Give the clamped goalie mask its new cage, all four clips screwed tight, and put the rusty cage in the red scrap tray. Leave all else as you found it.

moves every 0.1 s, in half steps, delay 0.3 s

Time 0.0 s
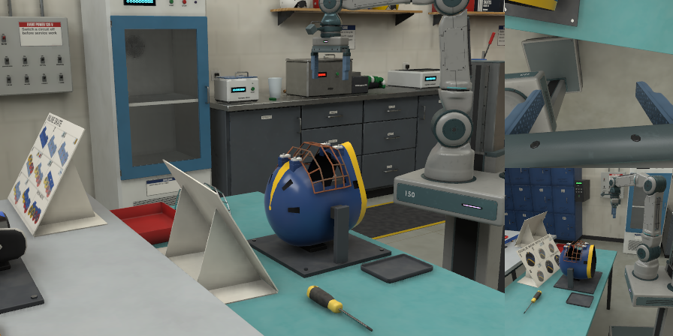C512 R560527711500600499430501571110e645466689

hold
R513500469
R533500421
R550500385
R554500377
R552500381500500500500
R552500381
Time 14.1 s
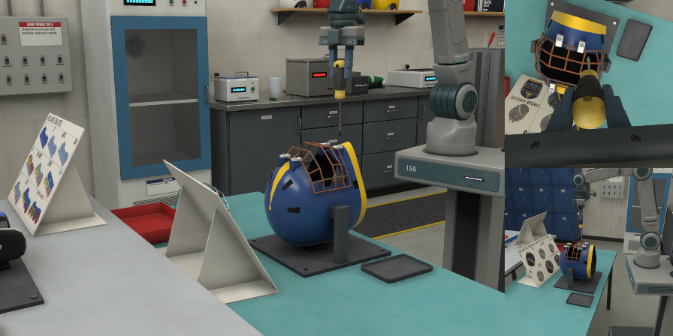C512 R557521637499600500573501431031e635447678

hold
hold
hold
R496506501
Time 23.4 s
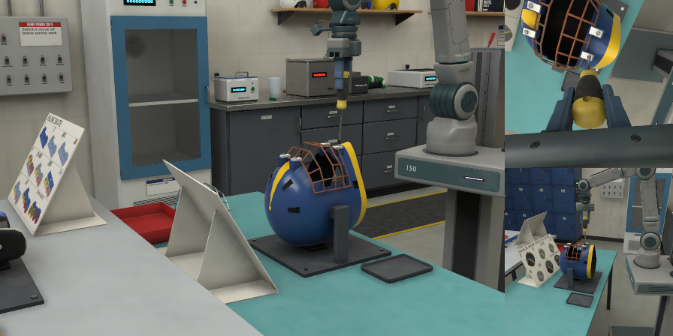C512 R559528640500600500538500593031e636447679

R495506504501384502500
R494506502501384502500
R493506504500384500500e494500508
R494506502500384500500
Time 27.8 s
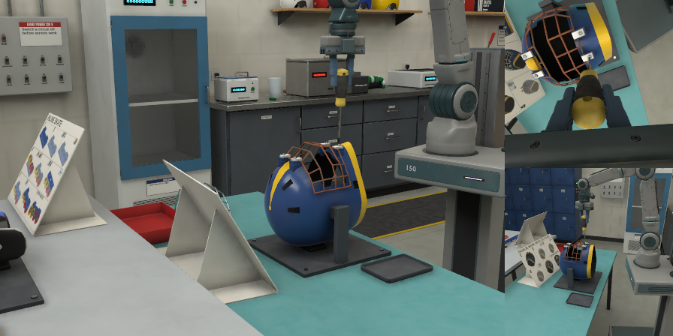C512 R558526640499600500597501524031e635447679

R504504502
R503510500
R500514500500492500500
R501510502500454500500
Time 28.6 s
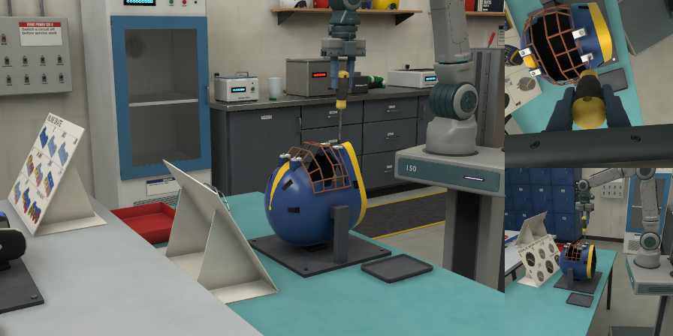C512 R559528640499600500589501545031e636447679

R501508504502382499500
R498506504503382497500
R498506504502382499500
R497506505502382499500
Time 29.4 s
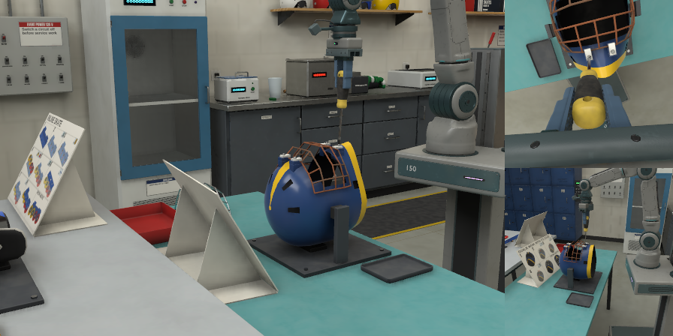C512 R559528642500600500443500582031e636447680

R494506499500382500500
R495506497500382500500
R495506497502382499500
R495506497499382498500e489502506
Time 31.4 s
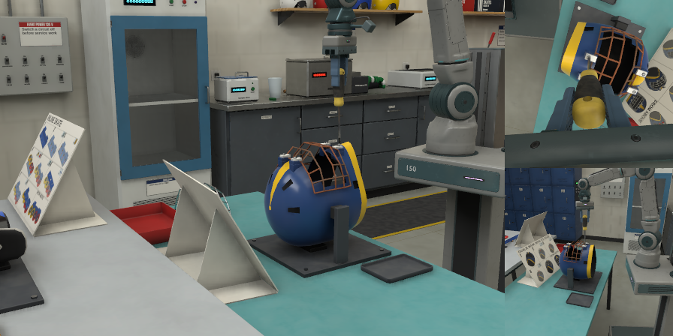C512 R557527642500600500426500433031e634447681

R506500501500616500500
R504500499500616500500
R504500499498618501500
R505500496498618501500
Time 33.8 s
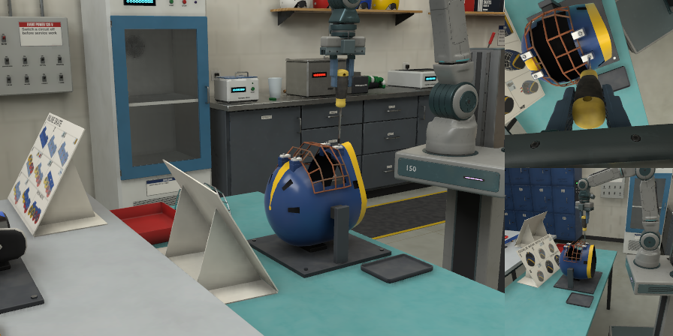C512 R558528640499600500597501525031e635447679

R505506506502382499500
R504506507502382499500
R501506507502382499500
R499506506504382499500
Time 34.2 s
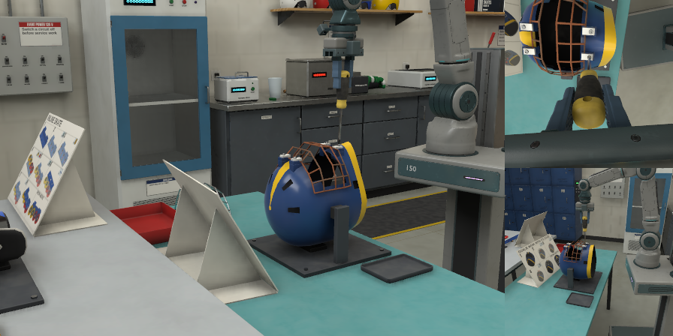C512 R559528640499600499562501578031e636447680

R498506507503382500500
R498506507503382500500
R496506508503382500500
R494506505503382500500
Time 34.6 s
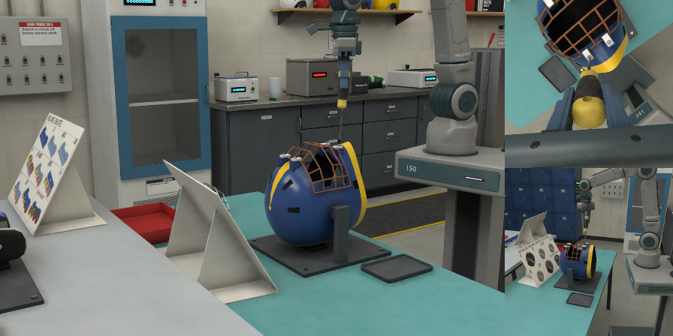C512 R559528641500600499481501598031e636447680

R494506505503382500500
R493506504503382500500
R491506502503382500500
R492506499503382500500
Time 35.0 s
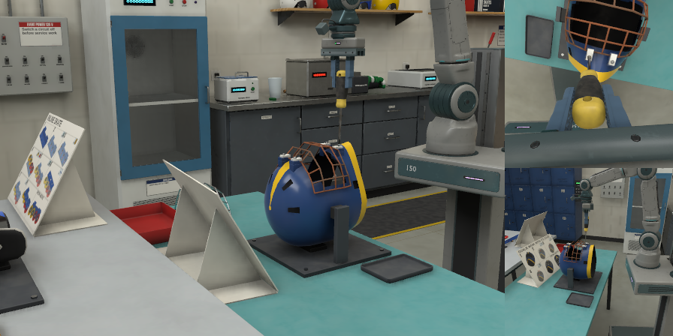C512 R558528643501600499409501541031e636447680

R492506499501382502500
R493506498501380502500e492500506
R495506497501380502500
R495506497501382502500
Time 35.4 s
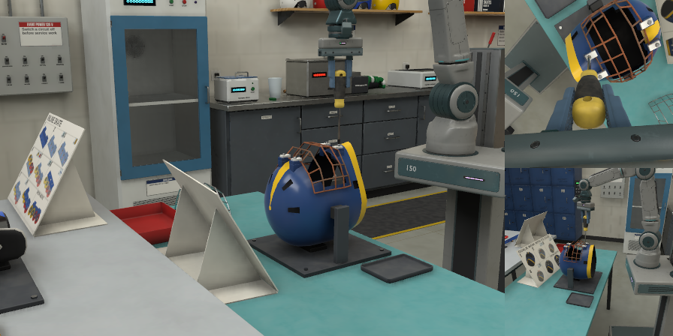C512 R557528643501600499409501458031e634447680

R495506494501382502500
R496506493501382502500
R498504494501390502500
R499498496501430502500
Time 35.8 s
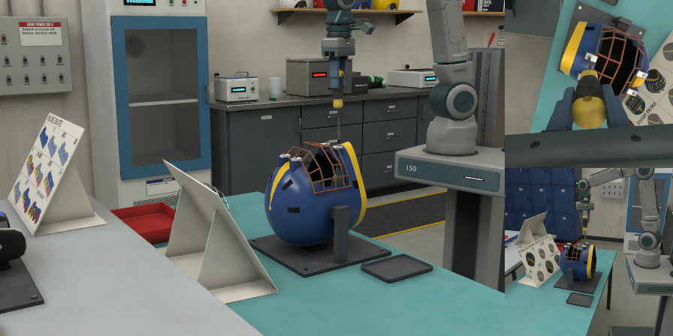C512 R556528642501600500463500407031e632447681

R499490498501480502500
R498488504498542501500
R501494507498590501500
R502498506500612500500
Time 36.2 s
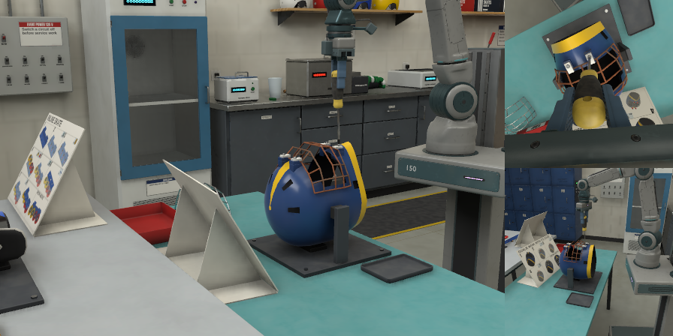C512 R556527641500600501524500403031e632447681

R501500504500614500500
R504500505498616501500
R505500506498616501500
R507498505500616500500
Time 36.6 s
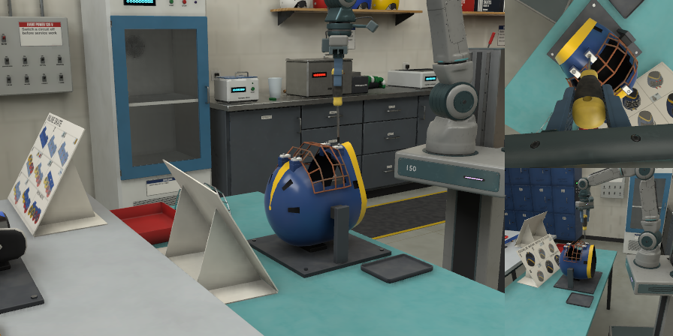C512 R556526642500600500452500412031e633447681

R507498502500616500500
R506500501500616500500
R507500499498616501500
R506500498498616501500
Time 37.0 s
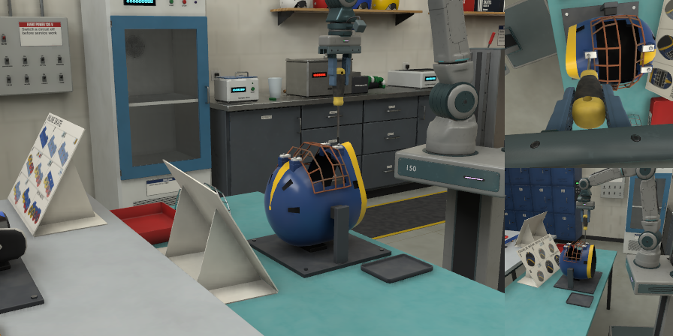C512 R557526643500600500405500468031e635447681

R506500498498616501500
R505500496499618498500
R503500495499618498500
R502498493498616501500
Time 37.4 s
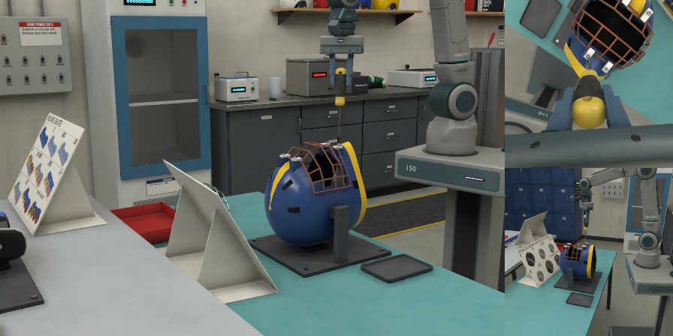C512 R558526643500600500414500551031e636447681

R502498493498616501500
R501500494498616501500
R498500494500616500500
R498500494500616500500
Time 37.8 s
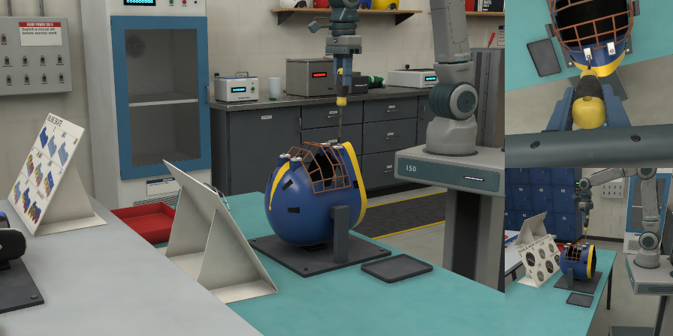C512 R559526641500600499493501600031e637447681

R498500494498616501500
R495500497498616501500
R493498498498610501500
R496498498500570500500
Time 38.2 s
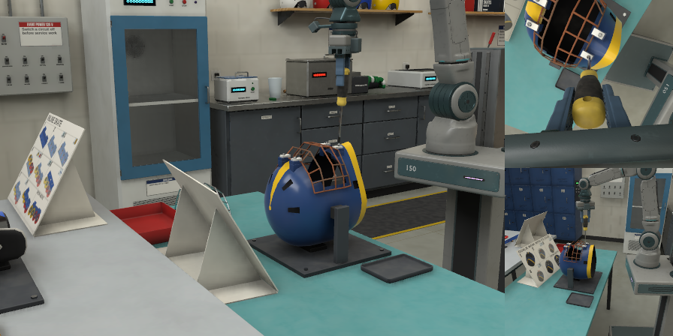C512 R559526640500600500563500578031e636447680

R500498500500526500500
R500500500
R500500500
hold
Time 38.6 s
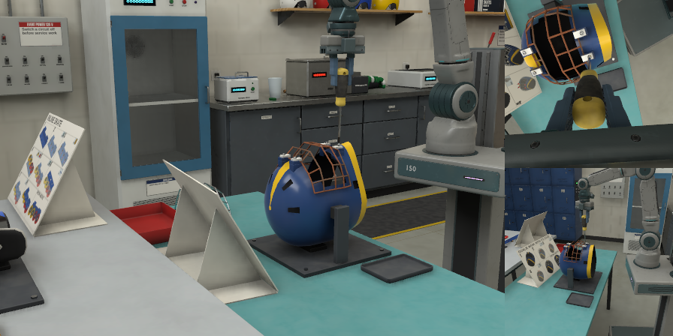C512 R558526640500600500597500526031e635447679

R500500500
R502504499
R499510498
R499514498
R500510500
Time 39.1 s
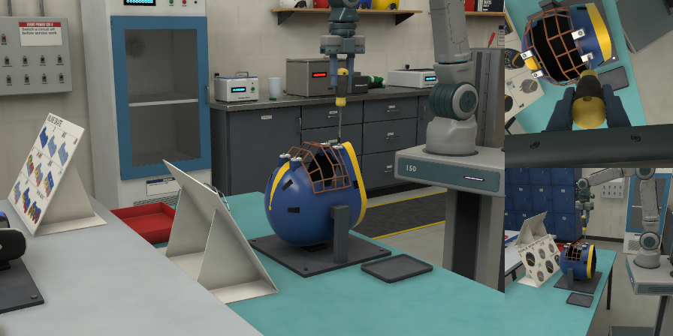C512 R558527640500600500597500526031e635447679

hold
R500508500
hold
R500508500500494500500
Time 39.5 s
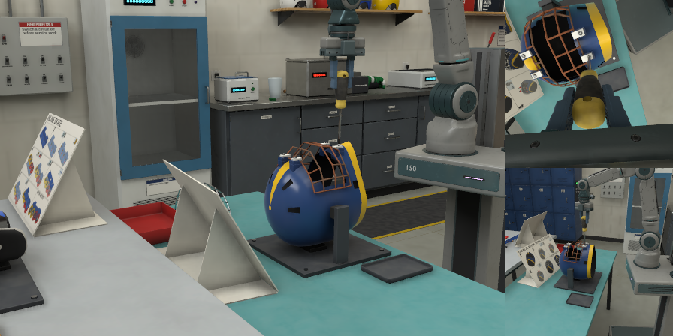C512 R558528640499600500597500526031e635447679

R503508500500456500500
R504508502500414500500
R505508503502392499500
R504508505502388499500
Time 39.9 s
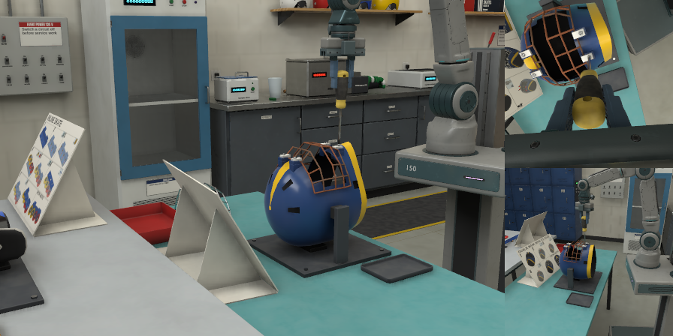C512 R558528640499600500593501538031e635447679

R502508506502386499500
R502508506502386499500
R499508506502388499500
R499508506502388499500
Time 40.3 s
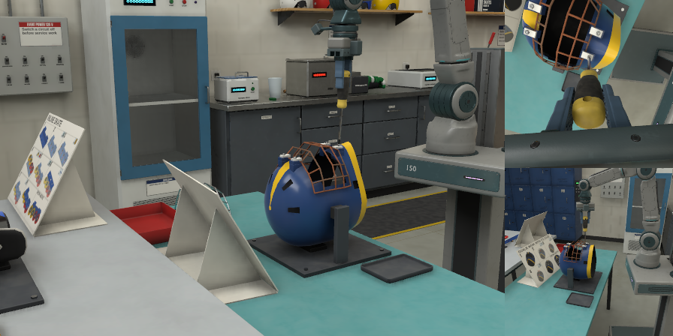C512 R559528641499600500527501596031e636447680

R498508507502388499500
R497508505502386499500
R495508504502386499500
R495508504502388499500
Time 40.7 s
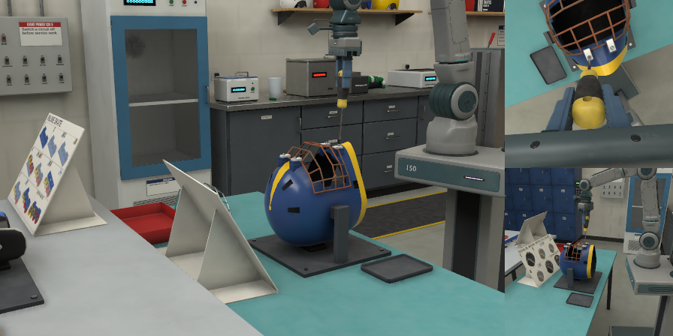C512 R559528642500600499458501591031e636447680

R495508504502388499500
R494508502501388502500
R493508501503388500500
R492508499502386499500
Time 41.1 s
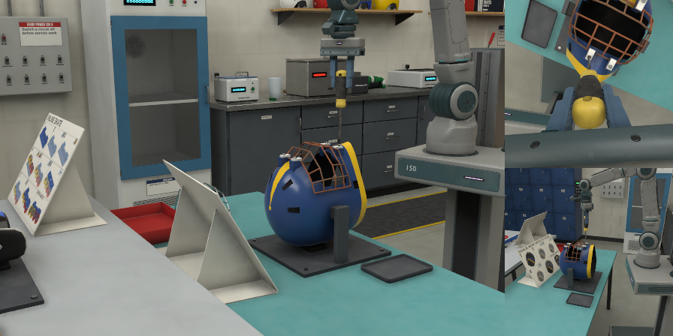C512 R558528643500600500405501531031e635447680

R492508499502386499500e489502506
R493508498500388500500
R495508497500388500500
R496508495501386502500
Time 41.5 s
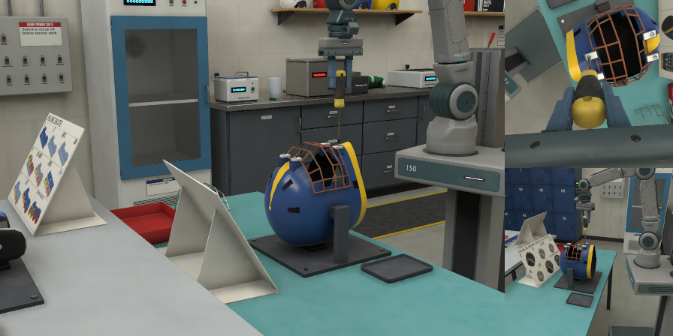C512 R557528643501600500413501451031e634447681

R496508495500388500500
R496508495500396500500
R497498497500432500500
R499490498500482500500
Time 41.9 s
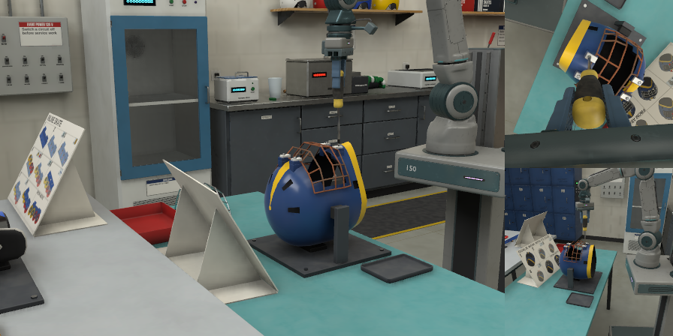C512 R556528642500600500485500401031e633447681

R498488504501544502500
R499494511500592503500
R499498514498614501500
R499500514500618500500
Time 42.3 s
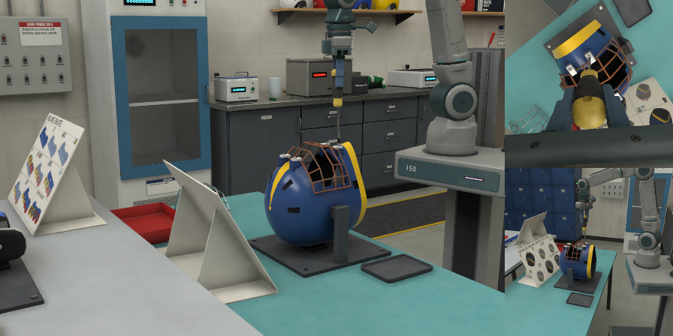C512 R556526642500600501491501400031e633447681

R500500513500620500500
R501500510500620500500
R502498509498620501500
R502498509501620502500
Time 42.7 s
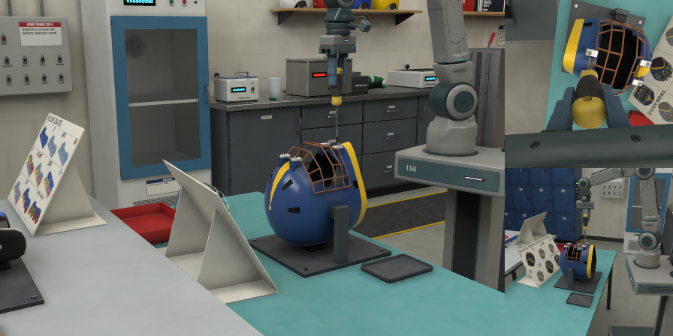C512 R556526645500600501419501442031e634447681

R501500507500620500500
R499500506498620501500
R498500504498620501500
R500498503500620500500
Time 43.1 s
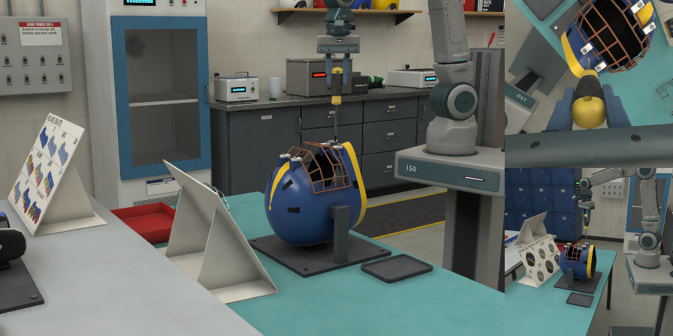C512 R556526646501600501407500536031e635447681

R498498504500618500500
R495500504500618500500
R495500504498620501500
R494500502498620501500
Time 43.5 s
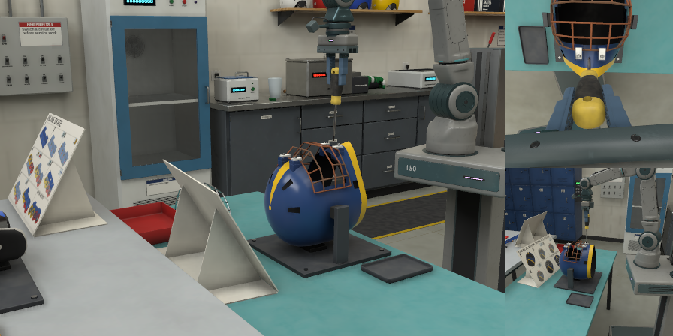C512 R555526647501600500468500595031e635447681

R494498502498620501500
R493498504500620500500
R489500506500620500500
R489500506498620501500
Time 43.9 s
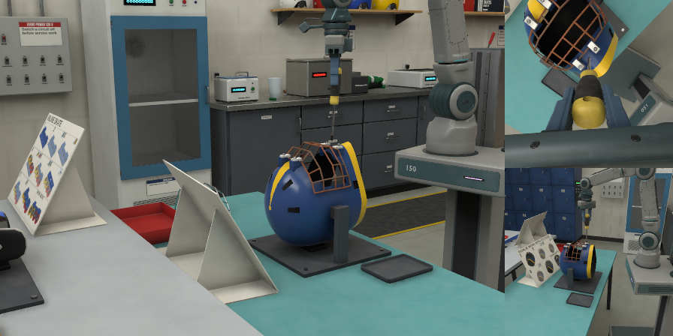C512 R554526648501600500543500590031e634447681

R489500506500620503500
R489498509500620500500
R489500509500620500500
R489500512498620501500
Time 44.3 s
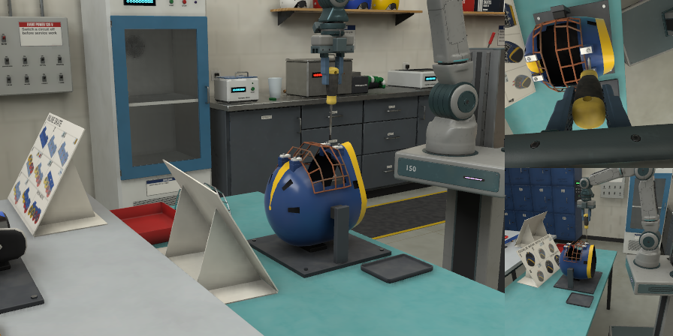C512 R552526649500600500599500513031e633447680

R492498512498620501500
R493498514498612501500
R495500509500570500500
R497500503500526500500
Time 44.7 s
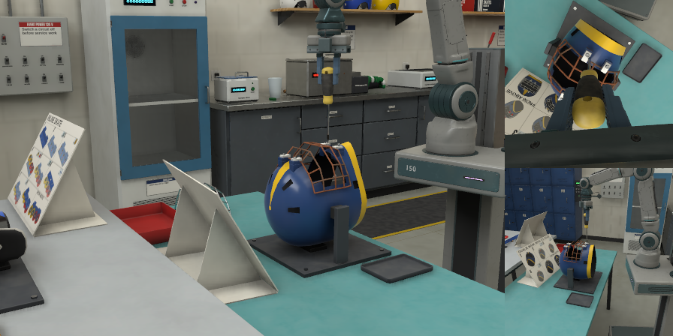C512 R550526652500600499573500432031e632448680

hold
hold
R501502502
R501504502
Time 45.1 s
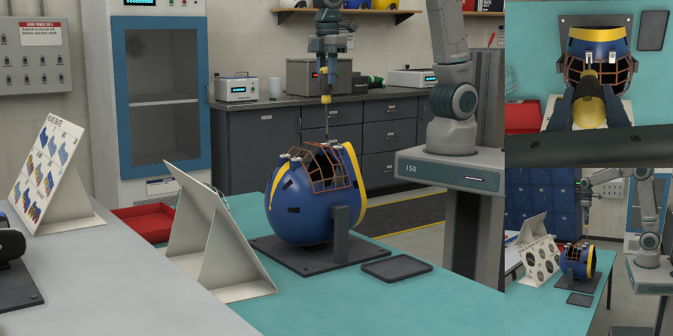C512 R549526652500600499557500418031e632448679

R501506502
R500508500
R500512500
R500512500502494499500
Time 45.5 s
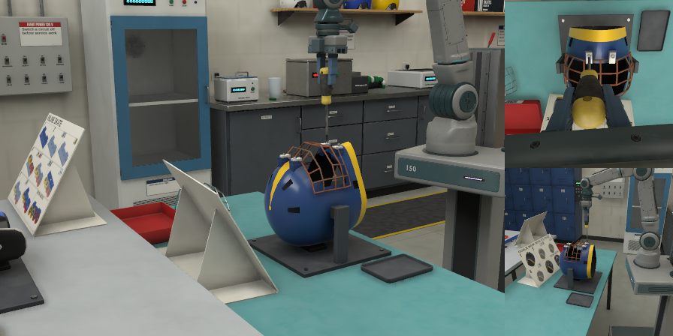C512 R550527653500600499557500418031e632448679

R502508499502458499500
R502506496502418499500
R503506497500396500500
R503506497500392500500
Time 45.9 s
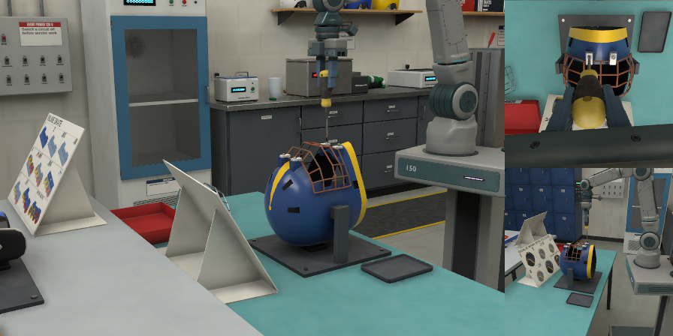C512 R550528652500600500567500425031e632448679

R503506497502392499500
R503506497502392499500
R503506500500392500500
R504506502500398500500
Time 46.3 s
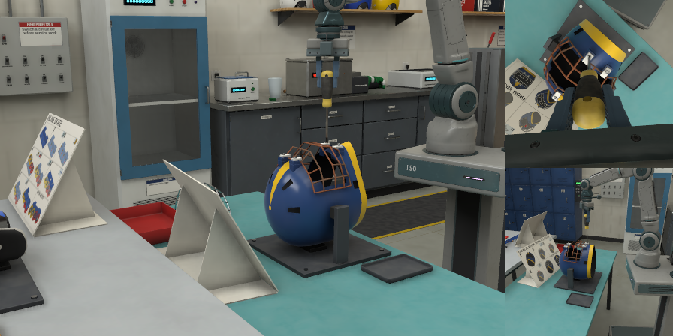C512 R550528651500600500600500502031e632448679

R503506500501434502500
hold
R497506500
hold
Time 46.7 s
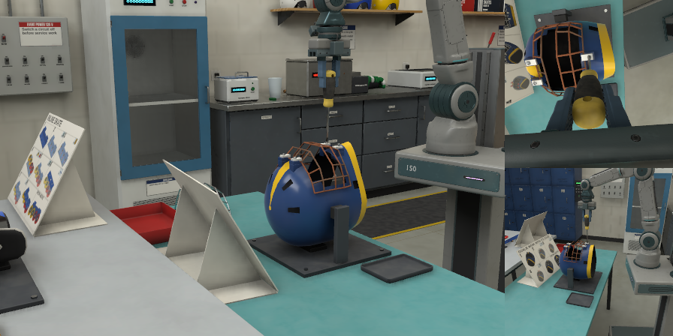C512 R551528652500600500583500555031e632447680

R497506500500492500500
R500506503500452500500
R503506503500410500500
R503506503501390502500
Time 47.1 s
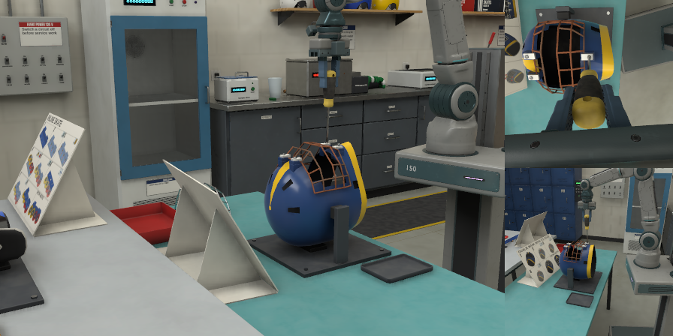C512 R551528651501600500581500558031e632448680

R503506503501384502500
R501506504500384500500e499500511
R499506506500384500500
R499506506500384500500
